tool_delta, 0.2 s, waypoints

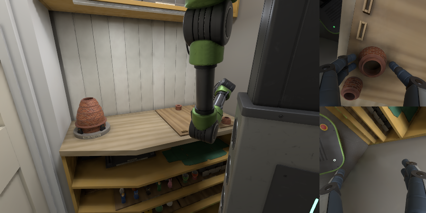R 537 502 584, 10 89 45, 38 -45 81, 126, tips 0 -75 146, 12 74 147, -12 74 147. L 328 383 876, 0 100 0, -55 0 84, 75, tips 0 46 145, 12 -45 146, -12 -45 147. Base. Camera 1239, 0 32 95, 100 0 0

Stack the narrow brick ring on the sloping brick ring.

R500500500i500500500m500500500 L500500500500500500491t500495500i500505500m500505500 B500500500
